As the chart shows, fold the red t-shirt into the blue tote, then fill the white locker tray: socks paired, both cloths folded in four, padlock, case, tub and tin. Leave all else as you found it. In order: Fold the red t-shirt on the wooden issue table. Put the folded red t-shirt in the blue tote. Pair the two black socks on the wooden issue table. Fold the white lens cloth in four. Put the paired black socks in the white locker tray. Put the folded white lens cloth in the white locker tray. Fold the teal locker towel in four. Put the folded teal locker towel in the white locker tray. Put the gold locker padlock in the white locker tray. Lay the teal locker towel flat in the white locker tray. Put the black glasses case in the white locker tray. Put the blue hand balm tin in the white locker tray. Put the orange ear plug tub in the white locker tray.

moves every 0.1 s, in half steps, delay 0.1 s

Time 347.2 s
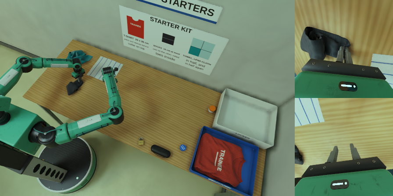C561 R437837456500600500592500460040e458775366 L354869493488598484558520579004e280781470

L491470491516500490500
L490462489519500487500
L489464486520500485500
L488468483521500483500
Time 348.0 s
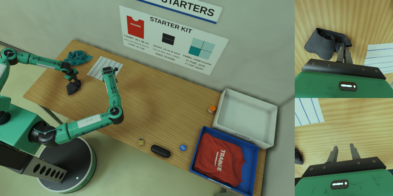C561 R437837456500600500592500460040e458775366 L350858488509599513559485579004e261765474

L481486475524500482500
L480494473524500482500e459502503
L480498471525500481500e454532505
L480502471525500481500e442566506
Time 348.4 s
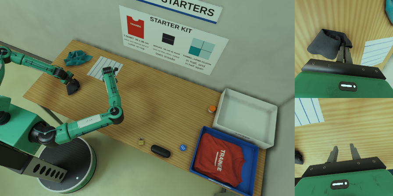C561 R437837456500600500592500460040e458775366 L346856483521593529556464575004e253761474

Re499502506 L480504473525500481500e429616500
L481506475524500482500e426642492
L479512479523500484500e438636482
L481516480522500486500e449616476
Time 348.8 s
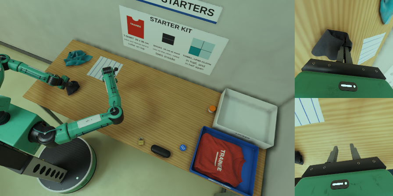C561 R437837456500600500592500460040e458775366 L342857477533584544550445568004e239781475

L483518479518500489500e462598473
L486516482513500491500e472574476
L490510489510500493500e480548482
L494504495506500496500
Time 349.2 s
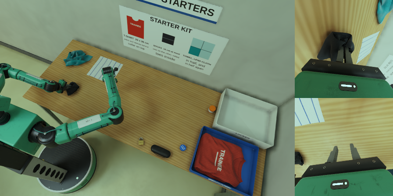C561 R437837456500600500592500460040e458775366 L339860474539576553545435561004e230801470

L497500496
hold
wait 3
L501500498
hold
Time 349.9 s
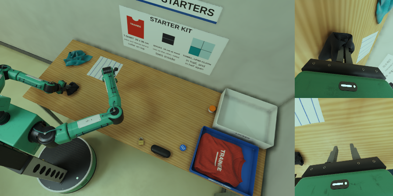C561 R437837456500600500592500460040e458775366 L339861473539574554544433560004e229804468

hold
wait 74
L497500496
L496502494e494520493
L493506492e490530489
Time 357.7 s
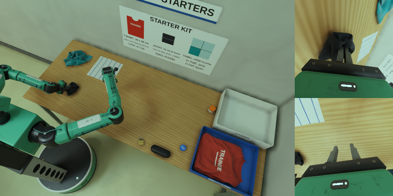C561 R437837456500600500592500460040e458775366 L339861473539575554545433560004e229804468

L491508491e491530487
L493506492e490524489
L494504493e493520490
Le496514494
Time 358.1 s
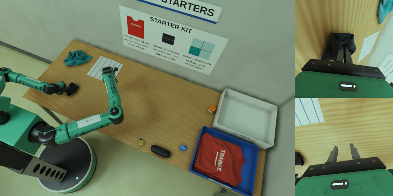C561 R437837456500600500592500460040e458775366 L338863472539575554544433560004e227810466

hold
hold
hold
L498498499501500498510
L497498496501500498507
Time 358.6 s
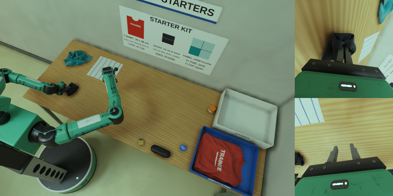C561 R437837456500600500592500460040e458775366 L338863471539575554545433560004e226812465

L495494496500500500507e495516491
L492484489e491524487
L486474482e487526485
L483466475e485526484
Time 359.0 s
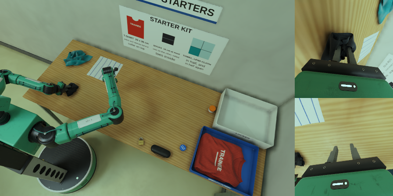C561 R437837456500600500592500460040e458775366 L337862471540574554544433560021e225814464

L480458473500500500503e488524483
L482456476496500505500e494520489
L486458482489500508505e505516494
L493460492483500512500e521510499
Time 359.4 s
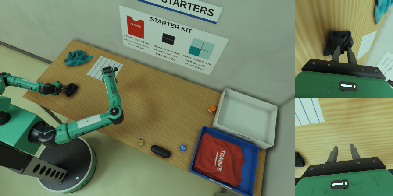C561 R437837456500600500592500460040e458775366 L334854466539576553545435561024e222819461

L497460496479500517505e531506505
L498460499476500518500e538492513
L499460497476498518504
L499458497476498518500
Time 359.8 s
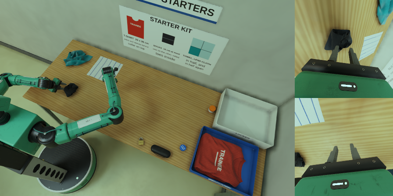C561 R437837456500600500592500460040e458775366 L333846465530586541551449569034e228820462

L499460497476500518500
L496468498481500513500
L496478498487500509500
L496488498
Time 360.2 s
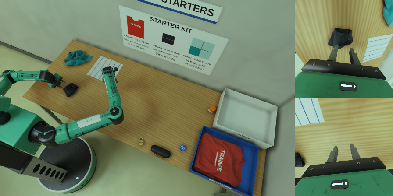C561 R437837456500600500592500460040e458775366 L333838464519595526556468576038e235815465

L498496499499500502503
hold
hold
hold
